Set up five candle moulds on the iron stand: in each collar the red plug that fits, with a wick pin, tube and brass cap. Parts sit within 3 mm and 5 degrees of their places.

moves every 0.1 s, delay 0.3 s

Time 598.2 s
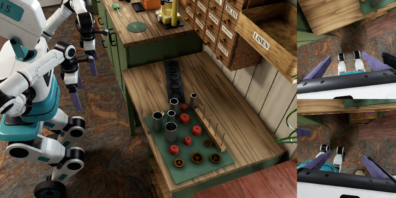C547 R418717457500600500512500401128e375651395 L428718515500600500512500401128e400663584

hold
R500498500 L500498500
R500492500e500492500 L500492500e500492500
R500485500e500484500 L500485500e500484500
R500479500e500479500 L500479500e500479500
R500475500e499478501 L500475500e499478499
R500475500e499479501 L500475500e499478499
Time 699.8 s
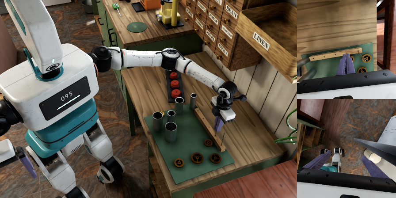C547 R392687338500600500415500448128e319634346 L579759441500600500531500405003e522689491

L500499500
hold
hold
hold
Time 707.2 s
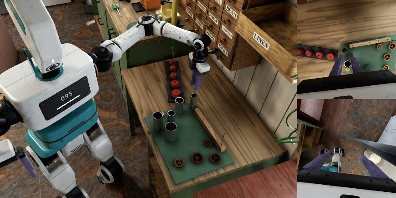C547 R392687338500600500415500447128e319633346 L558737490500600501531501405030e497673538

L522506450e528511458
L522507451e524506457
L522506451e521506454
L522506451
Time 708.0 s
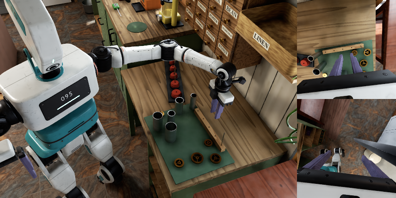C547 R392686338500600500415500448128e319634346 L576742446499600501531501405030e521684500

L512504477
L508502485
L504501493
hold
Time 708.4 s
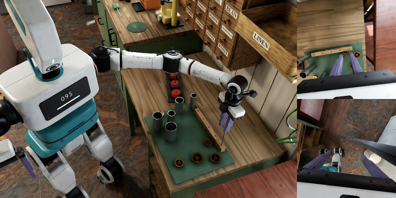C547 R392687338500600500415500447128e319634346 L582744430499600501531501405030e524683477

hold
hold
hold
L500509500
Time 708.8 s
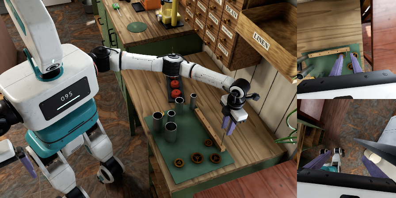C547 R392687338500600500415500447128e319634346 L584744427500600500531500405030e523683471

L500520500
L500530500
L500536500
L500536500
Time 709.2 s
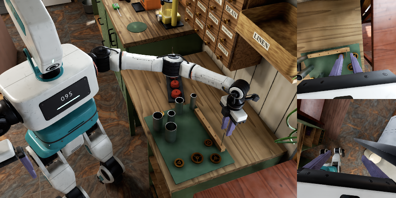C547 R392687338500600501415500448128e319634346 L584747427500600500531500405030e523683471

L501532500
L501524500
L500516500
hold
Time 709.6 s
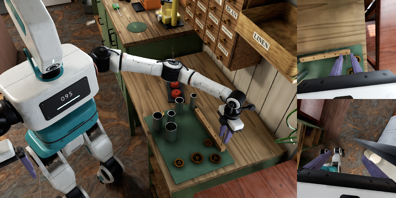C547 R392687338500600501415500448128e319634346 L584762427500600500531500405030e522689470

L500502500
hold
hold
L501500500500500500470
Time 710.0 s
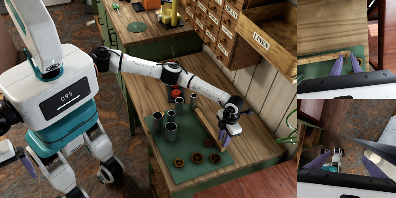C547 R392687338500600500415500447128e319634346 L584768427500600500531500405030e522693469

hold
L500499500
hold
hold
hold
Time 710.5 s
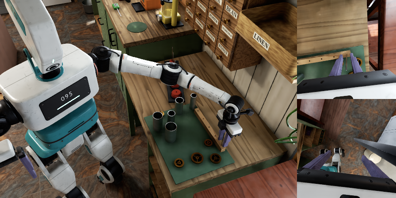C547 R392687338500600501415500448128e319634346 L584768427500600500531500405030e522693469

L500499500
L500492500
L500483500
L500473500
L500468500
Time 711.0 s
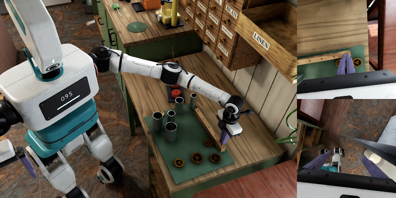C547 R392687338500600501415500448128e319634346 L584768427500600500531500405003e522693469

L500471500
L499480500
L499490500
L500497500
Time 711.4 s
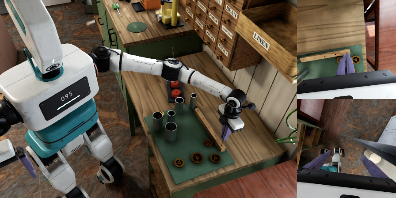C547 R392687338500600501415500447128e319634346 L584757427500600500531500405003e523688471

hold
L500500499
hold
hold
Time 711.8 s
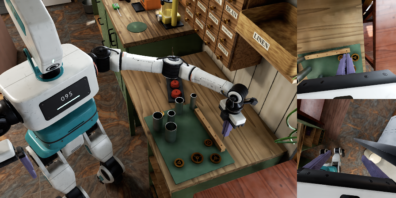C547 R392687338500600501415500448128e319634346 L584752427500600500531500405003e523686472

L496500508
L491500517
L486500528
L481500536
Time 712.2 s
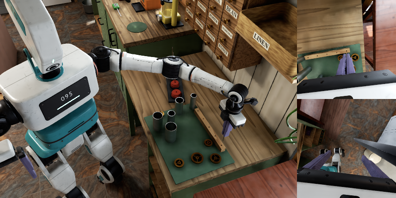C547 R392687338500600501415500448128e319634346 L584751427500600500531500405003e523686471

L477500542
L475501545
L475501546
L475500546
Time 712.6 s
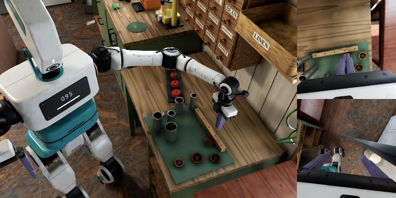C547 R392687338500600501415500447128e319634346 L577751441501600500531500405003e523687489

L475500546
L475501546
L475501547
L475500547
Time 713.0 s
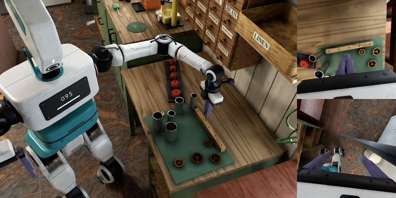C547 R392687338500600501415500448128e319634346 L567752461501600500531500405003e516685513

L475500546
L475500546
L475500546
L476500546
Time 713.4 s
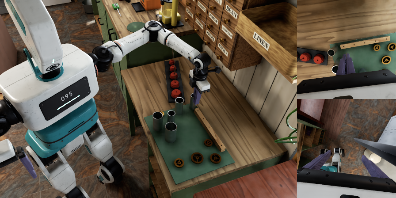C547 R392687338500600501415500448128e319634346 L556752481501600500531500405003e504677531

L476501545e464483520
L477500542e467488516
L481500536
L484500530
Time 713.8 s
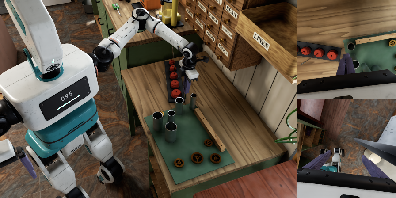C547 R392687338500600501415500448128e319634346 L546752502501600500531500405003e488667543

L488500521
L492500514
L497500507
hold
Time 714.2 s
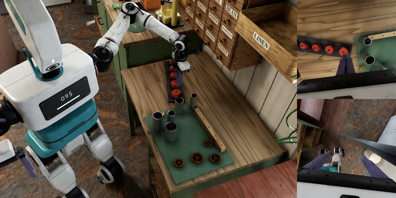C547 R392687338500600501415500447128e319634346 L538752517500600500531500405003e475662549

hold
L500500500
L500501500
L500508500
L501515500
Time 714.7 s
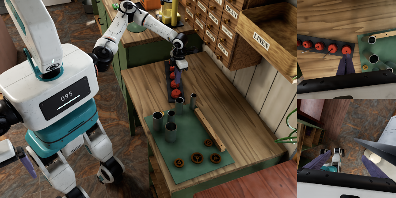C547 R392687338500600501415500448128e319634346 L537752519500600500531500405003e473661550

L501516500
L500513500
L500512500
L500513500
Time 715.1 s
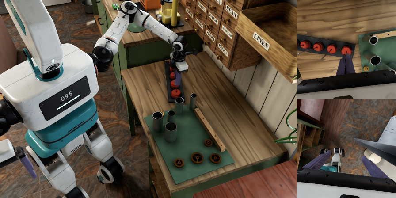C547 R392687338500600500415500447128e319634346 L537757519500600500531500405003e474661550

L500513500
L500511500
L500507500
hold
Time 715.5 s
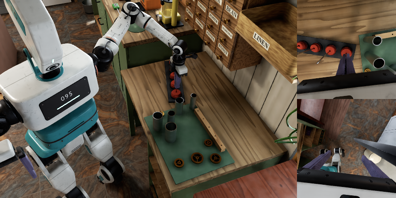C547 R392687338500600501415500448128e319634346 L537762519500600500531500405003e476662549

hold
hold
L500502500500500500527
hold
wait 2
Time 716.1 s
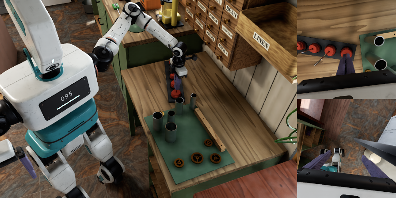C547 R392687338500600501415500447128e319634346 L537764519500600500531500405003e477662549

hold
hold
hold
hold
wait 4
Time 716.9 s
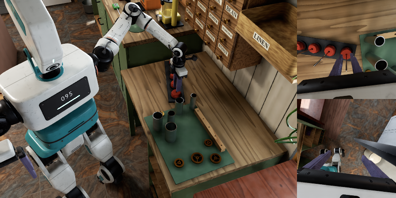C547 R392687338500600501415500448128e319634346 L537765519500600500531500405030e477663549

L500490500500500500517
L500479500e492499503
L500467500e488497504
L500459500e488495503
L500457499e490494502
L502461497e495496501
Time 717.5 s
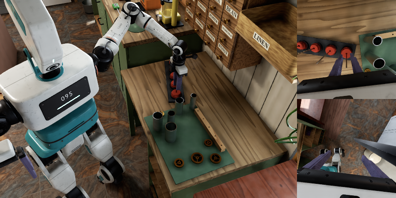C547 R392687338500600500415500448128e319633346 L537760519500600500531500405040e475662549

L507474492
L513487485
L522497476
L529503469
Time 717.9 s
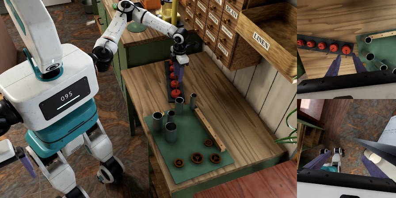C547 R392686338500600500415500447128e319633346 L537742519501600500531500405047e471660551

L532510465
L532515465
L525521473
L516525483
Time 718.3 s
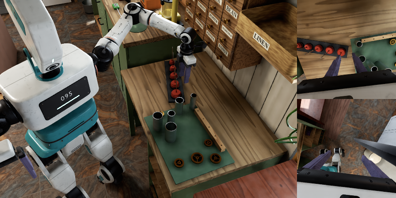C547 R392687338500600500415500447128e319633346 L546740509500600500531500405047e482663547

L509522492
L503516497
L500508499
L500502500
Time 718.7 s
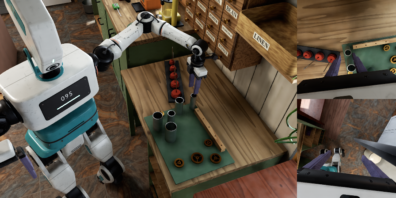C547 R392687338500600500415500447128e319633346 L556748497499600500531501405047e495670539

hold
hold
L500509500
L500519500
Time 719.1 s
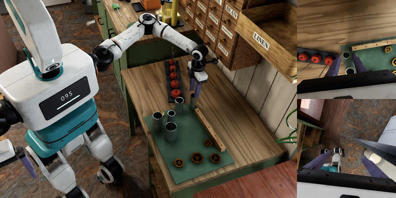C547 R392687338500600501415500448128e319633346 L557753496500600500531500405047e497671538

L501526500
L501527500
L500523500
L500516500
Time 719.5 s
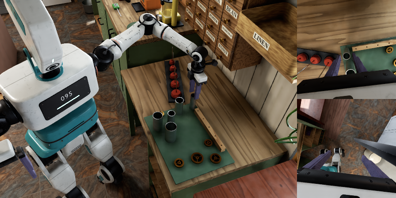C547 R392687338500600501415500448128e319633346 L557757496500600500531500405047e497671537

L500508500
hold
hold
L500500500500500500478
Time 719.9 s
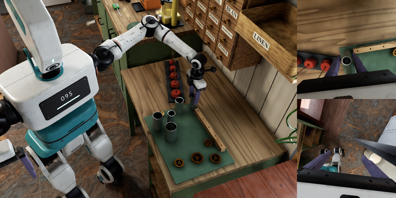C547 R392687338500600501415500447128e319633346 L557766496500600500531500405047e499673536

hold
hold
hold
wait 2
L500498500
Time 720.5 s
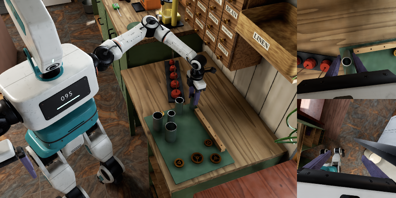C547 R392687338500600501415500447128e319633346 L557767496500600500531500405039e499673536

L500491500
L501483499500500500490
L500473500
L500468500
L500471500
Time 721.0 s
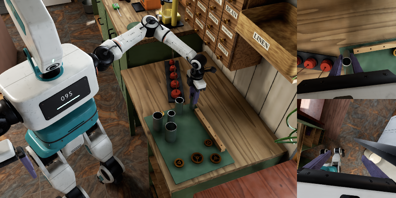C547 R392687338500600500415500447128e319633346 L557765496500600500531500405032e499673536

L500479500e498501502
L500489500e498503502
hold
hold
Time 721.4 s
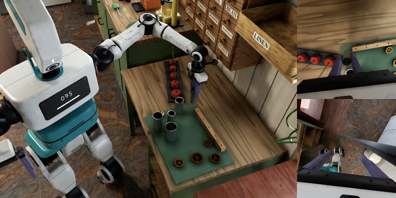C547 R392687338500600500415500448128e319633346 L557753496500600500531500405032e497671538

hold
hold
L500491501
L499481503
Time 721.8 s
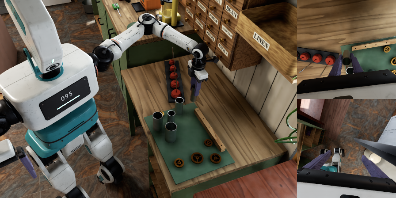C547 R392687338500600501415500448128e319633346 L557751496500600500531500405032e496672538

L498472508500498500500
L496466515500496500500
L494465526500494500500
L491469536500492500500
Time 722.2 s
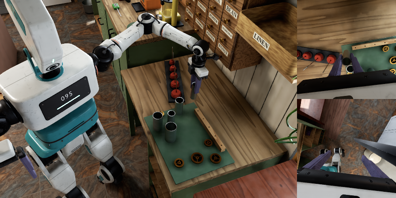C547 R392687338500600500415500448128e319633346 L557745497500600500531500405032e496671539

L490476543500490500500
L489482545500489500500
L488488547500489501500e476492511
L488492549500489501500e476495510
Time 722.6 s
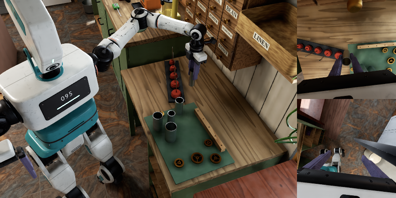C547 R392687338500600501415500447128e319633346 L554731510501600500541500409032e489667543

L488495550500488500500
L488497549501488500500
L488498549501489500500
L488499550501489500500
